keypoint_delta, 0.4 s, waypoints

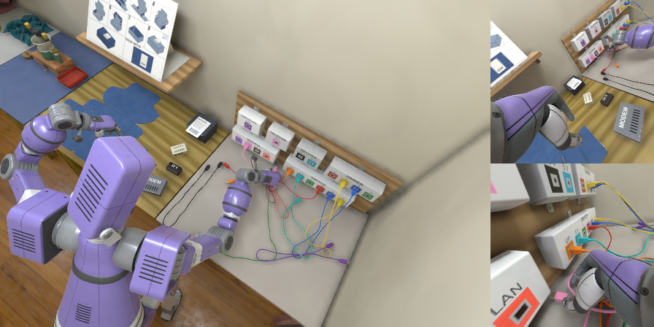R 271 1214 675, 29 69 67, 92 0 -40, 15, tips 15 25 124, 15 68 125, 7 43 74, -10 40 66. L -437 988 664, 1 100 0, -77 1 -63, 15, tips 15 -25 124, 15 -68 125, 6 -43 75, -10 -40 67. Base. Camera 1251, 9 86 50, 99 -10 0

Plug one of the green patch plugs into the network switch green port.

R507521518494494507503494505t500500500i499501501m500500500r500501500 L500500500497500498504500503t500501500i501500500m500500500r500500500 B500500500
